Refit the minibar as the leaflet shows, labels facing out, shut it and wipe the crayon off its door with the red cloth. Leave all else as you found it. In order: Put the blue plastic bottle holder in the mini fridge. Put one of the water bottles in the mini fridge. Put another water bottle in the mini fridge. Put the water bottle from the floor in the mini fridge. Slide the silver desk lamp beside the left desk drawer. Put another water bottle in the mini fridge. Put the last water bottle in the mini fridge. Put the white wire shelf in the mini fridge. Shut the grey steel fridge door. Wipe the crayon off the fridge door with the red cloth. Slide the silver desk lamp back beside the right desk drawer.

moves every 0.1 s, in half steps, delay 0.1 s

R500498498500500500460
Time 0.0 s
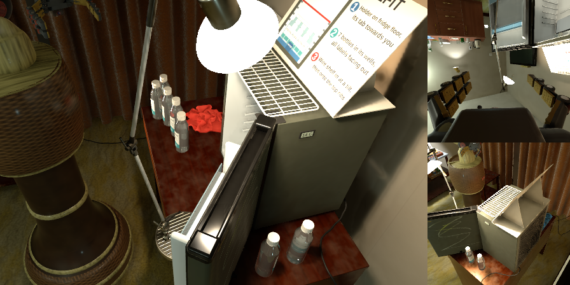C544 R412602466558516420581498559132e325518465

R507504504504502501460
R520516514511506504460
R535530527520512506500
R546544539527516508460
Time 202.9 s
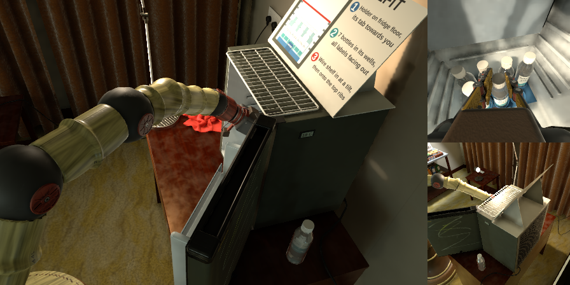C544 R565698464581557508509502400031e459607378

R499512496
hold
hold
hold
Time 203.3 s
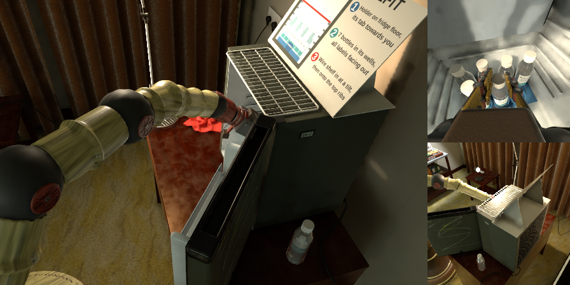C544 R565699464582557508509502400034e459609378

hold
hold
R486486495
R468474493500500502508
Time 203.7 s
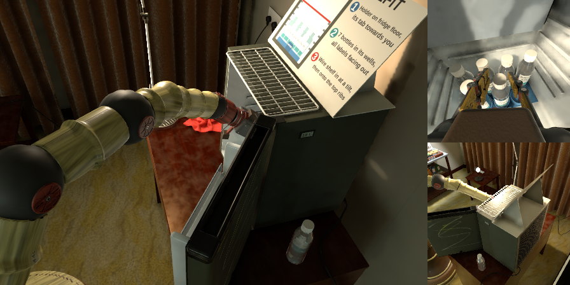C544 R565700464582557509509502400048e459608378

R443454486500498500500
R427440476500496500500
R424428464500490500500
R431420452500486502500
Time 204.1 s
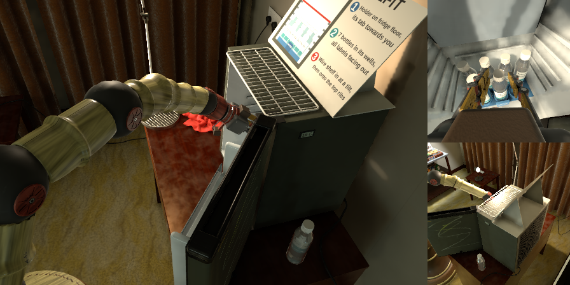C544 R553691461582556511512502401048e450595371

R437420443499482502500
R437420443499482502500
R436422445499480502500
R434422448499480502500
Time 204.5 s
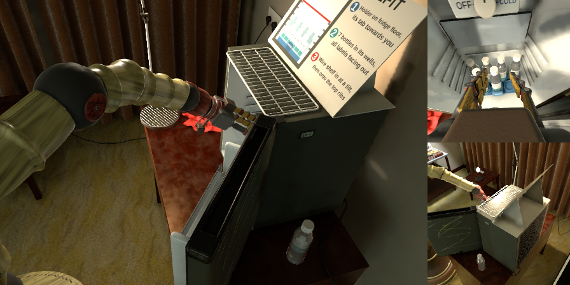C544 R540675450579557522525502403056e440578353

R436420447499482502500
R436418447499482502500
R440416446499480502500
R444414445499480502500
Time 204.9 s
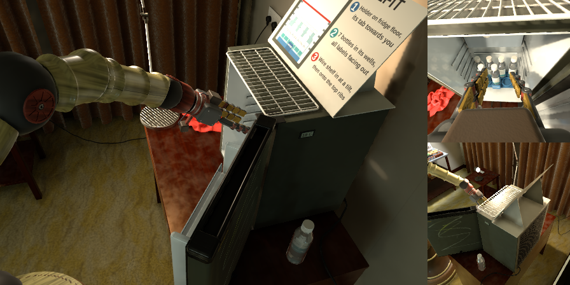C544 R526659440575558533538502408056e430565334

R452410443499480502500
R460408442499478502500
R475406438499476502500
R491406434499476502500
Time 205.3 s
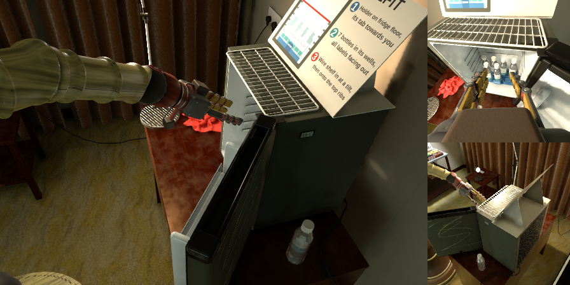C544 R517641429569558544552502415056e421553314

R503420444498478500500
R511444458498484500500
R514464472498490500500
R515468476500492502500
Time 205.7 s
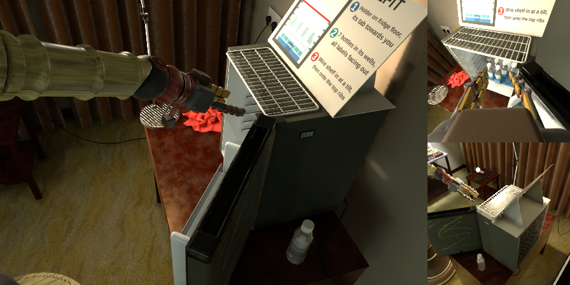C544 R517628419562558552563502422056e417545306

R514468474500490502500
R514468470500490500500
R513474476498492500500
R512482483500494500500
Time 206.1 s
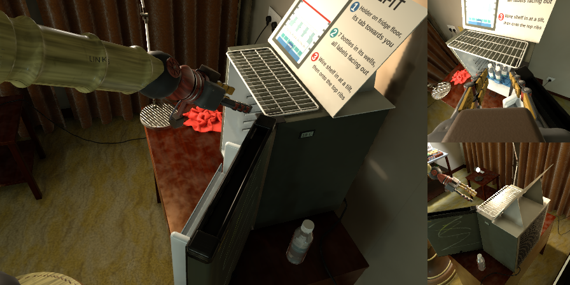C544 R520622414558559556569502427056e416535304

R515486486500496500500
R515488484500496500500
R515484484500494500500
R513486485502494500500
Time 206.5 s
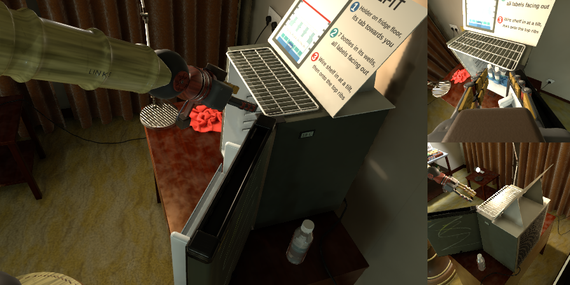C544 R523620412557559557570501429056e416534304

R513486485502494500500e504500501
R511486485502494500500e504498501
R511486487500494500500e507498503
R513488487500494500500e507502503
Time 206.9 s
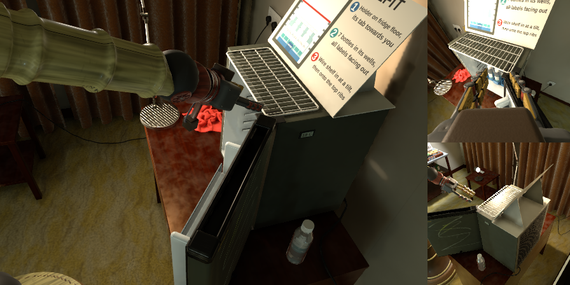C544 R526617409554559560573502432056e416534303

R517488484500494500500e507502504
R540482468500488500500e516506509
R568476449502480500500e536508512
R591484440502474500500
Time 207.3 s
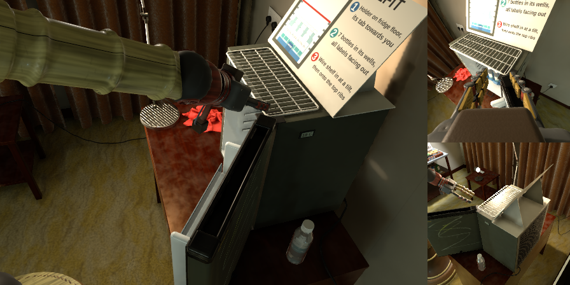C544 R532615405550559563578502437056e419535304

R599498440501474498500
R594522445501474498500
R586540447501474498500
R575558452501474498500
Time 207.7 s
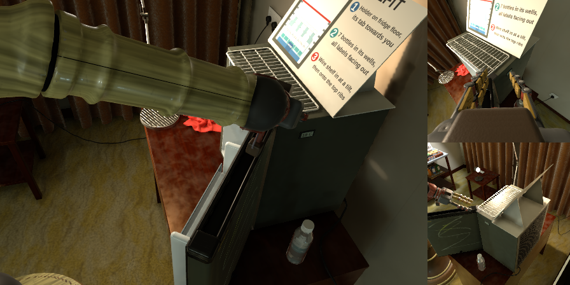C544 R551617393537559572588502453056e437538309

R568570455501474498500
R554584461501476498500
R545592465501476498500
R534600469501478498500
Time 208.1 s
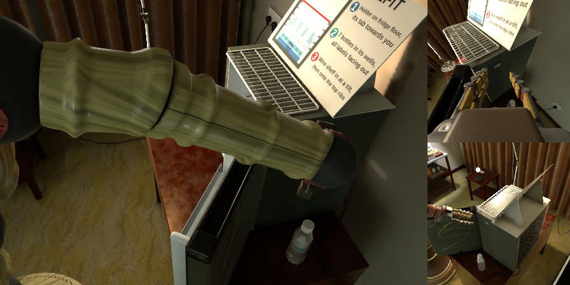C544 R565633384523558578596502471056e459546310

R530602470501478498500
R523604474502478500500
R521602475502478500500
R519604475501480498500
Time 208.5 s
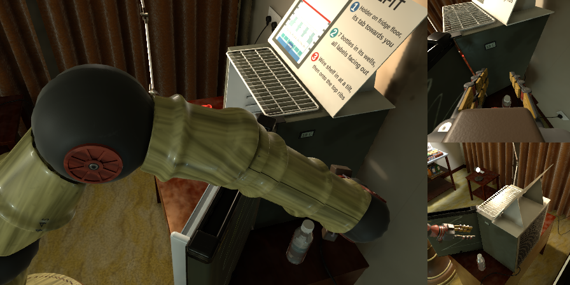C544 R571655378509557582599502487056e479559310

R517604476501480498500
R517604476502480500500
R518604473502480500500
R521602475501480498500
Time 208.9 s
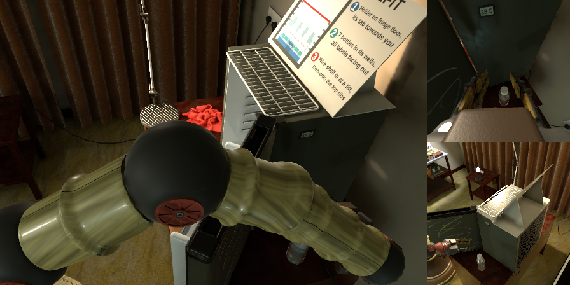C544 R576677373497556583600501503056e496575308

R521596475501480498500
R518576479500484498500
R511556485500488500500
R504526493
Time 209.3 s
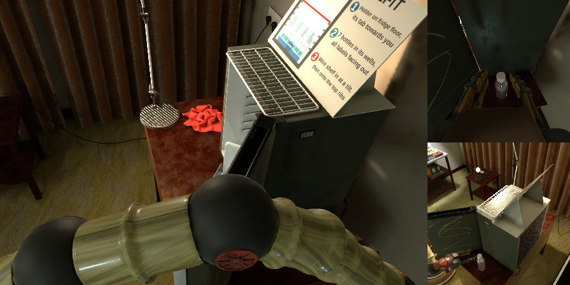C544 R580696368486555582599501516056e508591307

hold
R498494499
hold
hold
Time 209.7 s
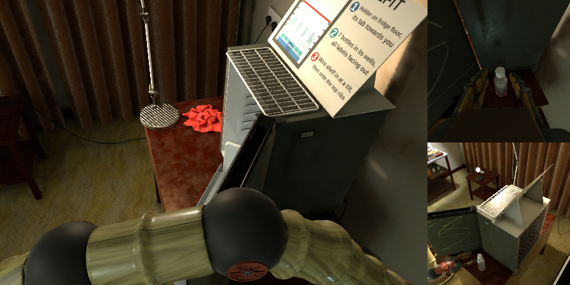C544 R580698367485555582598501518056e509593306

hold
R497496503
R497496505
hold
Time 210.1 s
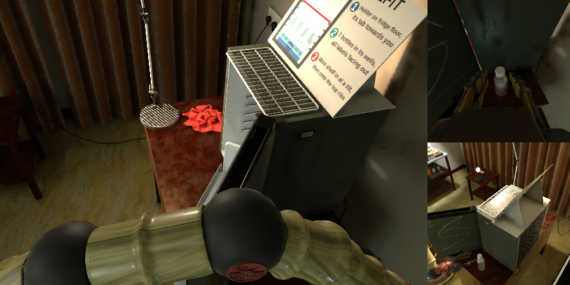C544 R581699368485555582598501517056e509593307

hold
R496496501
hold
R496498509
R495502524
R493510543
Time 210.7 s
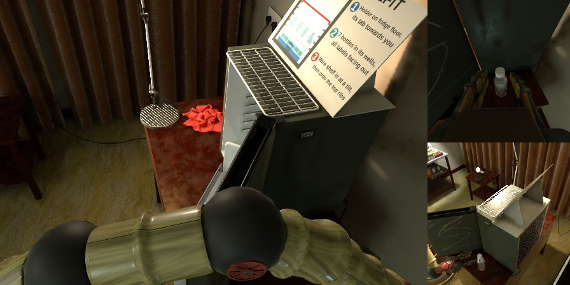C544 R581699368485555582598501517056e509593307

R493520559
R492530561
R491538549
R493540530
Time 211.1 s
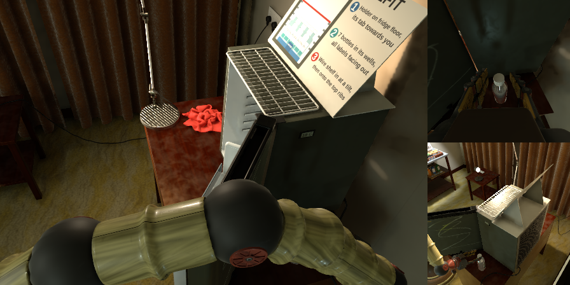C544 R580704380485555582598501518056e510597314

R494536518
R494526512
hold
R497500503500500498500
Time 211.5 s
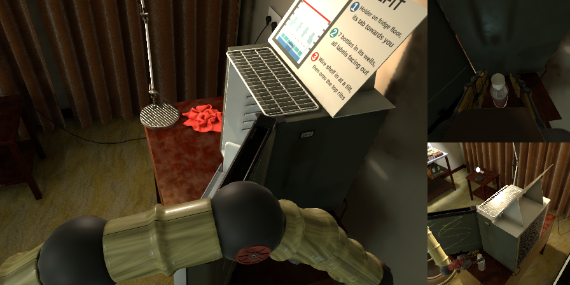C544 R579711384485555582598501518056e511601316

hold
R496498499500500500464
R498496499500500500500
hold
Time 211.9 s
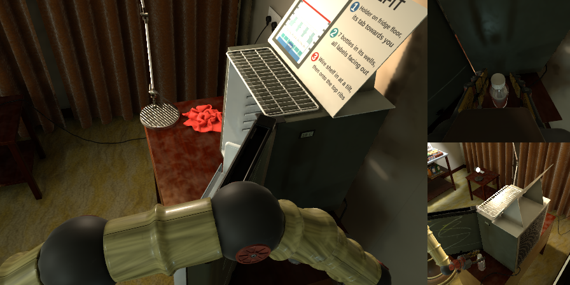C544 R579712384485555582598501518056e511602316

hold
hold
hold
hold
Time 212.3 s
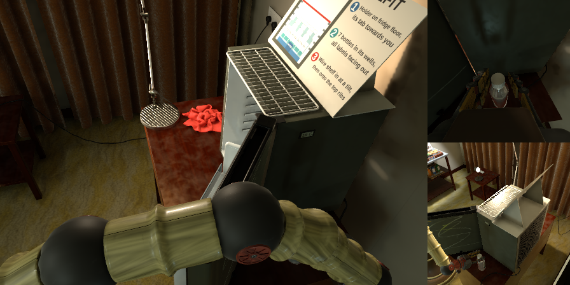C544 R579711384485555582598501518041e511601316

hold
hold
hold
hold
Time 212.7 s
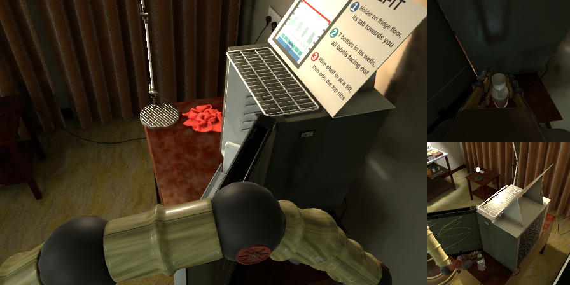C544 R579711384485555582598501518031e512602316

hold
R498488500
R498468500
R498448500
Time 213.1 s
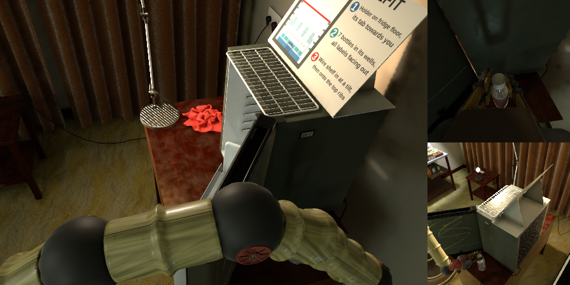C544 R579711384485555582598501518031e511600316

R496440499
R496454499
R498474500
R498490500
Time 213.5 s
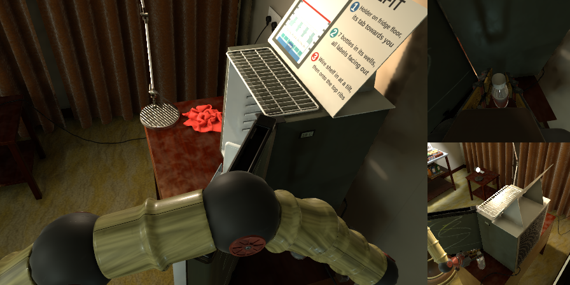C544 R579701384485556582598501517031e508595316

hold
hold
hold
hold
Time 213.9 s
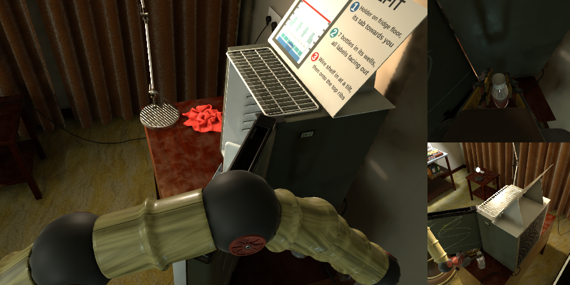C544 R579702384485555582598501518031e508595315

R494494499
hold
hold
hold
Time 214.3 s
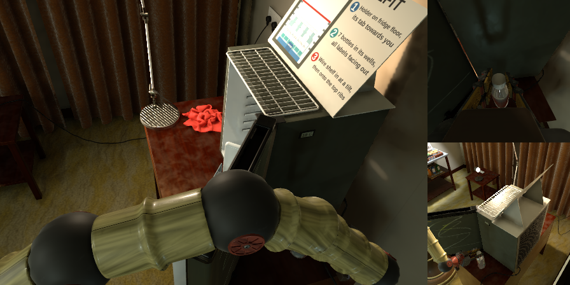C544 R579701384485555582598501518031e508594315

R501492496500508500500
R504490491500518500500
R507486486500528500500
R510486483500534500500
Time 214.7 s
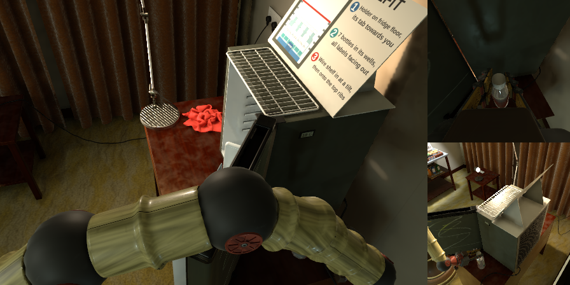C544 R580701382494555583600501507031e506591314

R512486481500538500500
R513486478498540500500
R513484478498540500500
R514480480498538500500
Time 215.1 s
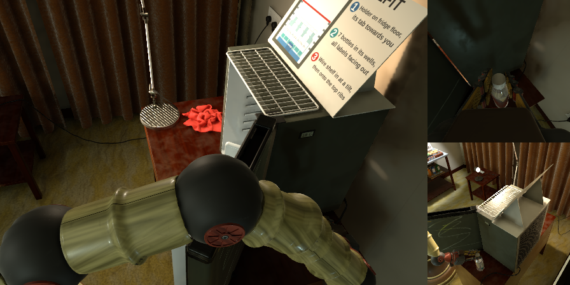C544 R584698378517555581598500479031e499582312

R512480481499538502500
R512478483499536502500
R507484488498524500500
hold
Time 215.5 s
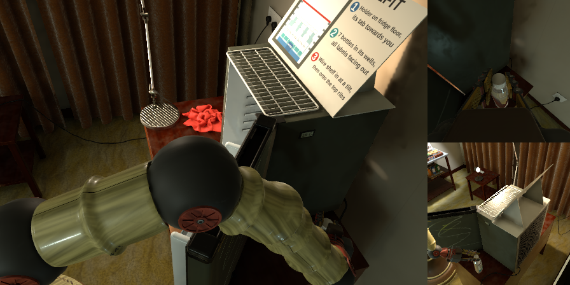C544 R586695375535556575590501457031e493576313

R498496499
hold
hold
hold
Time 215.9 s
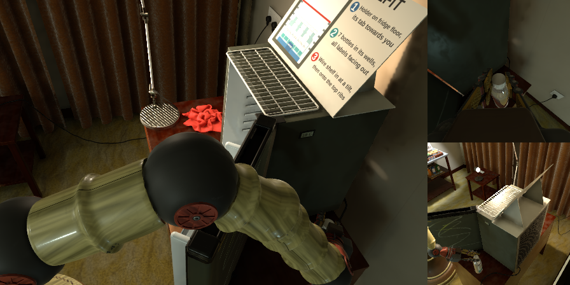C544 R587695375536557574590501456031e493576313

R502484491498516500500
R510474483497530503500
R512464481495538503500
R512464481493538506500
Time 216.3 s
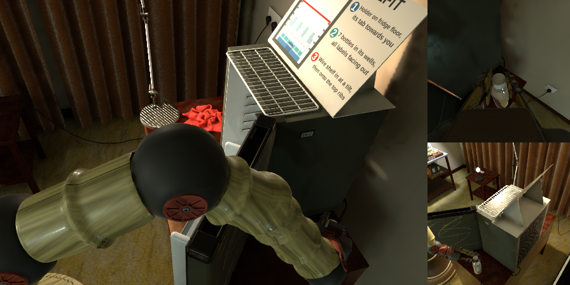C544 R589692372547558566581501442031e487571314

R512460481493540506500
R514452480493540506500
R512444481496538507500
R510438483496538507500
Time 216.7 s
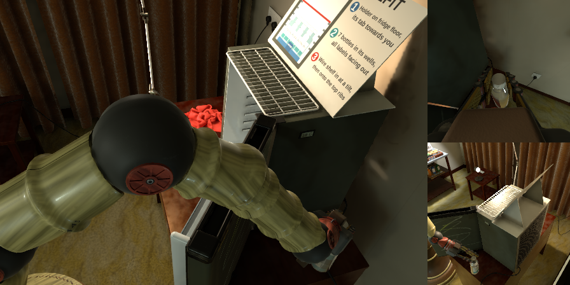C544 R592683368560563549562501422031e478564317

R509430486496538507500
R506418488495540505500
R502406491499540502500
R497394495500540500500
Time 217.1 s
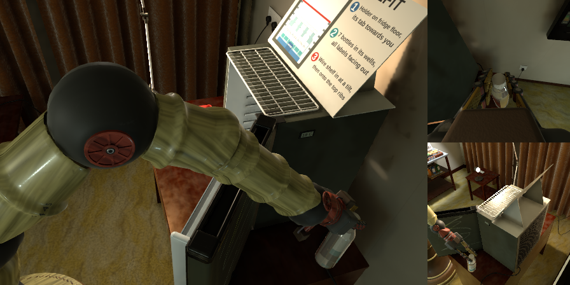C544 R594669365568567529538501408031e467556319

R491386498501538498500
R486382503501534496500
R482382510501532494500
R479382515500530492500
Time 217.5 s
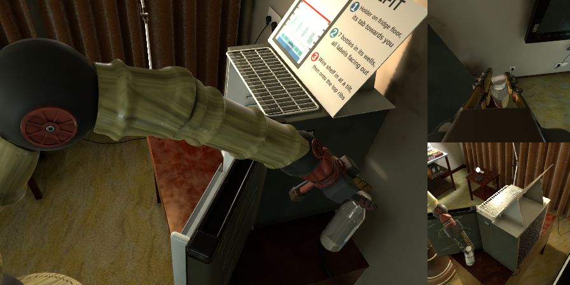C544 R592646365575565512515501401031e454551319

R474384518502526491500
R470384519502524489500
R464386521500522490500
R458388524500520492500
